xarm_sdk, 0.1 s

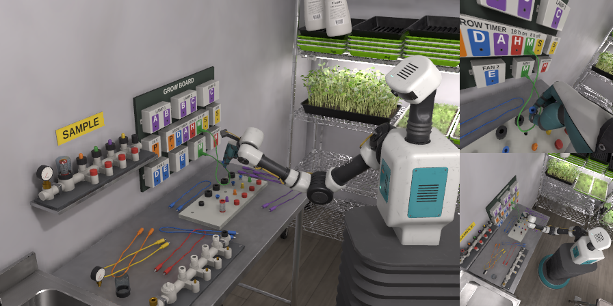R 555 -509 153, 41 -12 -90, 9 -98 17, 0, tips 15 36 125, 16 58 126, 7 44 68, -10 41 61, -21 40 55. Base. Camera 510 1265 975, 1 -92 -40, -100 -2 0
arm.set_servo_cartesian([555.1, -508.5, 153.4, 169.2, -23.0, 9.6])
arm.set_gripper_position(0)
arm.move_thumb(15.0, 36.1, 125.1)
arm.move_index(16.0, 57.7, 126.0)
arm.move_middle(6.6, 43.7, 68.2)
arm.move_ring(-10.3, 41.1, 60.5)
arm.move_little(-21.4, 40.4, 54.7)
base.move(0.0, 0.0, 0.0)

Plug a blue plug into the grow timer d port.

arm.set_servo_cartesian([533.6, -494.0, 128.5, 174.4, -32.2, -2.9])
arm.move_thumb(15.8, 42.5, 123.5)
arm.move_index(16.8, 51.9, 124.6)
arm.move_middle(6.5, 43.6, 68.7)
arm.move_ring(-10.5, 41.4, 60.3)
arm.move_little(-21.0, 40.3, 54.6)
